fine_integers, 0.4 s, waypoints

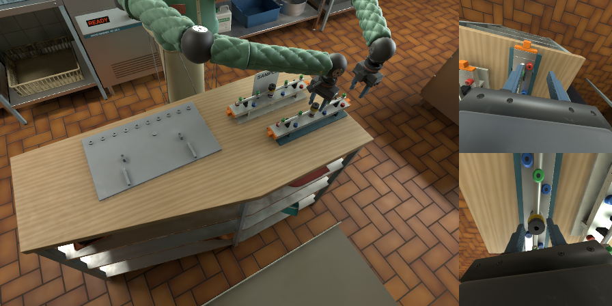R 745 414 122, 0 1 -100, -92 -40 0, 44. L 744 613 149, 0 0 -100, 99 16 0, 49. Base. Camera 1357 -246 938, -50 22 -84, 33 94 5
74462,41393,12155,-26252,17148,42,4398,74423,61325,14887,-20392,-23859,0,4933,0,0,0

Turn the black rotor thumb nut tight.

74419,41328,12185,-31049,4880,-15,4398,74417,61307,14900,-20425,-23852,59,4933,1,0,-4
